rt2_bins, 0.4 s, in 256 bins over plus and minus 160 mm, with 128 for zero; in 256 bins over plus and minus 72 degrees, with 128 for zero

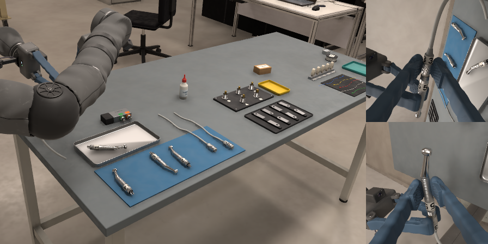R 593 -125 209, 2 66 -75, 12 -74 -66, 12. L 528 -119 199, 10 -96 -25, 6 25 -96, 15. Camera 44 -1035 678, 64 58 -50, 70 -71 7

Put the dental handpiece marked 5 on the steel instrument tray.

0 128 128 128 128 128 128 255 128 131 129 128 128 128 185
